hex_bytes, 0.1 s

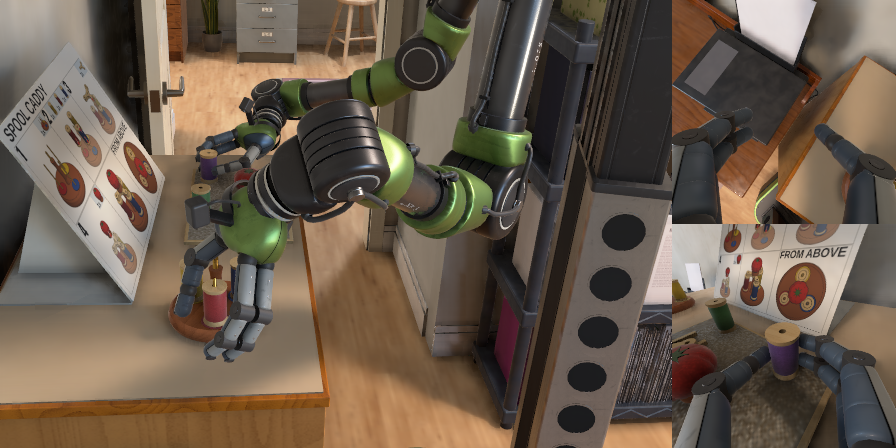R -208 608 1342, -68 26 -69, -72 -3 70, 26, tips 0 -21 144, 12 22 146, -12 21 147. L -112 471 647, -41 87 -29, -58 0 81, 67, tips 0 43 145, 12 -42 146, -12 -42 146. Base. Camera 1629, 2 47 88, 100 -5 0

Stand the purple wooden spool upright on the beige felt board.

800800800800800800E898007B380D80084D80D80085A81A80080080080080080076E800800800800800800800800800800800800
